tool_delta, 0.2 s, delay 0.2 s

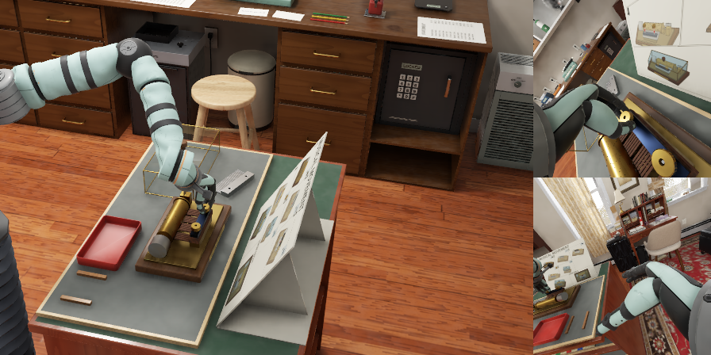R -531 881 825, 50 41 76, 81 11 -58, 81, tips 13 -10 103, 18 89 104, 3 90 105. L -112 996 1260, 0 100 0, -42 0 -91, 15, tips 14 -26 104, 17 -54 106, 3 -53 105. Base. Camera 1894, 2 58 81, 100 -4 0

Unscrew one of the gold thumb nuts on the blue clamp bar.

R500500500500500500500 L500500499500500478486t500487495i500514495m501508497 B500500500
